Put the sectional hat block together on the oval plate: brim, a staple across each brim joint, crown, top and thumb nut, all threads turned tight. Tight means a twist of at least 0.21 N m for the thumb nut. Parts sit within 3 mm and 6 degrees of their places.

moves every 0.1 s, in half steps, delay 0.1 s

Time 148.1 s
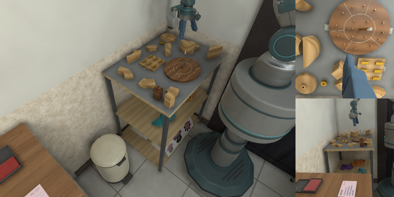C548 R551634492499600500420499440090e597501441

hold
hold
hold
hold
hold
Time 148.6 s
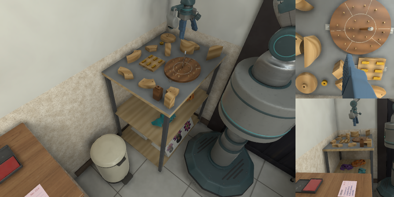C548 R551633491500600500420500441090e597501443

hold
R479496512500482500468
R455494527500462500500
R429494543500442500500
R415496551500428500500
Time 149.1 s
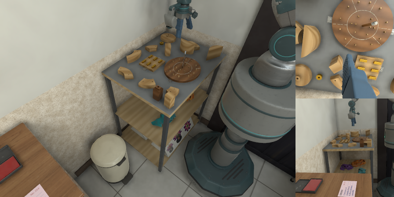C548 R544633495500600500431500427081e595503445

R405498558500420500500
R405504559501418502500
R407516557501420502500
R412534552501426502500
R425560545500436502500
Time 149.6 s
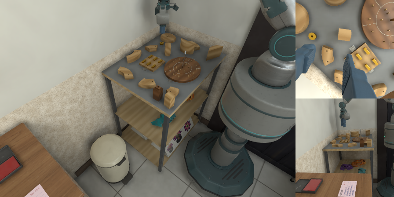C548 R520635510500600500495500400058e581518454

R439580537502448502500
R461596525502464502500
R476600515502478502500
R490588507501488502500
R497566503
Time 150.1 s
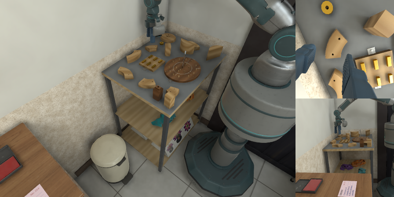C548 R507658518500600500531500405058e569541463

R502536501
hold
hold
hold
hold
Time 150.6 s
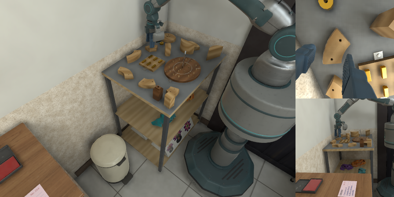C548 R507665518499600500532501405058e567547465

hold
R503496499
R505494497
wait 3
R502516501
R501534503500498500500
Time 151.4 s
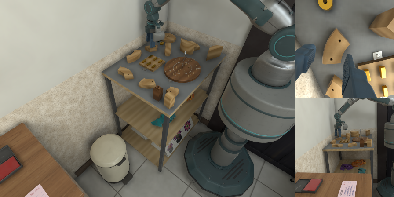C548 R507664518499600500532501405058e567546465

R503542503
R501534503
R502518501
R503504499
hold
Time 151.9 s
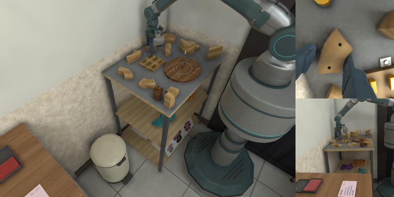C548 R507673519500600500533500405058e565553467

R503498499500500500478
hold
R503498499
hold
hold
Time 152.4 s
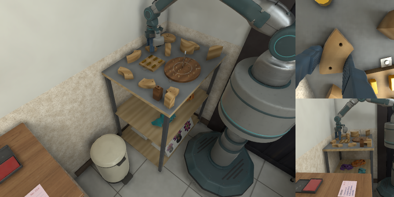C548 R507673519500600500533500405046e565553467

hold
R503472499
R503442499
R503408499501502503500
R506390496500506500500
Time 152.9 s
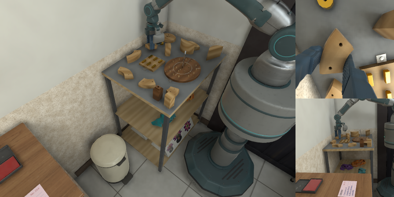C548 R507666518499600500533501405046e566549466

R511376493500510500500
R517376487500514500500
R528382475500528500500
R544394462499544498500
R563430444498568498500
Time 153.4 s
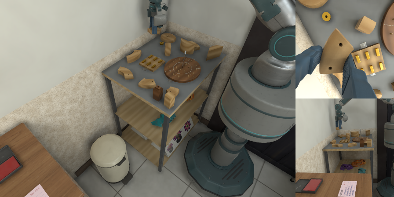C548 R511636515499600501516501401046e574529459

R583468427498588500500
R593492418500600500500
R596494416500602500500
R594496416497602499500
R593498416497602499500
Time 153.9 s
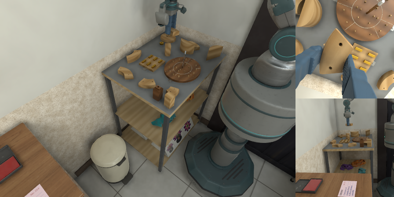C548 R533630496499600501440501420046e588508446

R594498416499602499500
R595498417498602499500
R593500417500602500500
R589510422500598500500
R575544435500580500500
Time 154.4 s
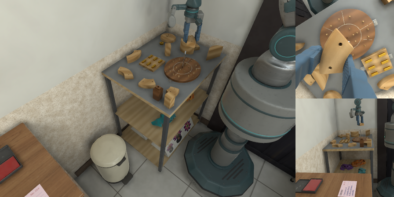C548 R556630474499600501400499499046e603495433

R556580452498560498500
R535608470498538498500
R518610484500522500500
R511596489
R506572493500502500500
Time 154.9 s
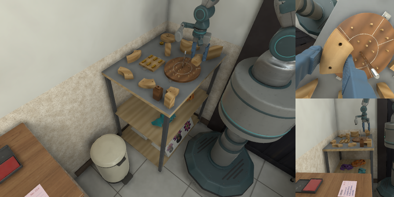C548 R567654465499600500408499539046e596500439

R503538497
R502510499
hold
hold
R500514500501504502500
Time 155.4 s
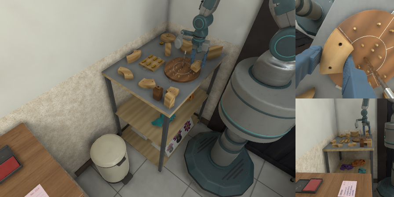C548 R567661465499600500408499540046e590506444

R499528503499506503500
R501530502
R502522499
R503518497
R501518497
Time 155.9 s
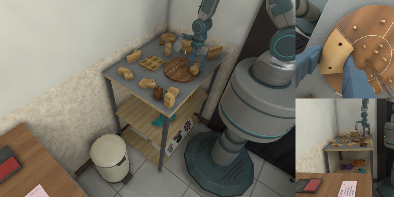C548 R567667465498600500409499542046e586511448

R502512499
R504504498
hold
hold
R502498499500500500510
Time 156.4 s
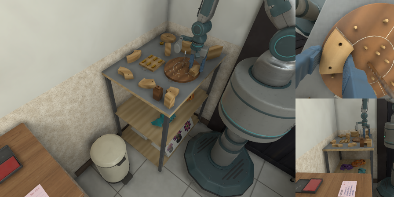C548 R567669465498600500409499542046e585513450

R500498500500500500507
hold
hold
R503496501
hold
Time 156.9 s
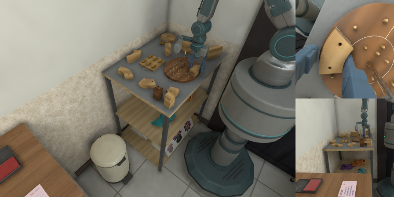C548 R567669465499600500409499542053e584513450

hold
hold
R501494497
R501470497
R500440500
R501408506500498500500
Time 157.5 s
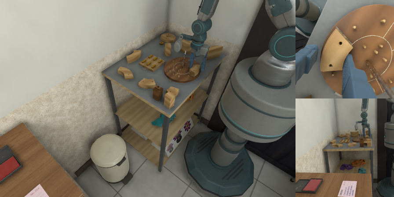C548 R567666465499600500409499542053e586511449

R505392515500492500510
R508398542500480500500
R510420570500466500500
R514454599499452498500
R518484616499444498500
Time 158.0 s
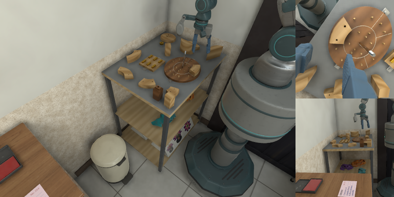C548 R568644473498600500404498529063e602497439

R521498622502440500500
R520500621502440500500
R521498620502440500500
R520502621502440500500
R518512617502442500500
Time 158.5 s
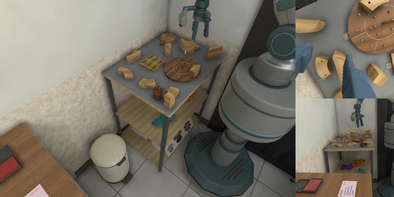C548 R573642507499600499404499472063e605504453

R515530607503446499500
R513566577503460499500
R508594545503476499500
R504594519503490499500
R501574506
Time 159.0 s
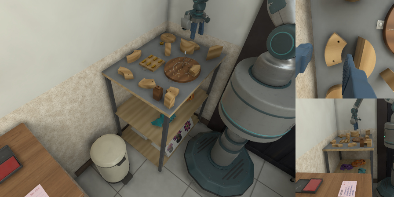C548 R576654527500600499419499441063e604518471

R500540497
R499514494502500501500
hold
hold
hold
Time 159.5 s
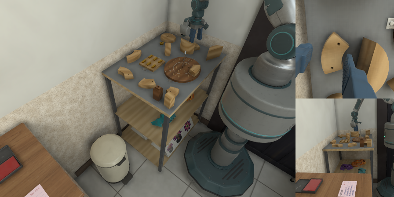C548 R576664528499600500420500440063e602524475

hold
R498498499
R497498498
hold
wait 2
R501516498
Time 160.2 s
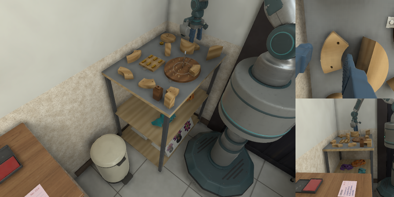C548 R576664528499600500420500440063e602525475

R503534500
R503544500
R503536500
R501520498
R501504498
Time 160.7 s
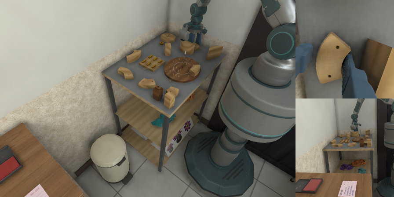C548 R576672529499600500420500440063e600530479

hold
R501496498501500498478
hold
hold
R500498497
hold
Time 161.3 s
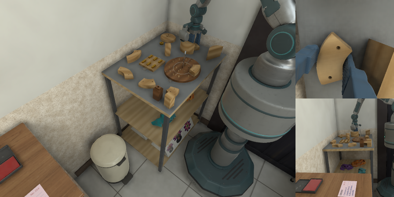C548 R576673529500600501420500440052e600530479

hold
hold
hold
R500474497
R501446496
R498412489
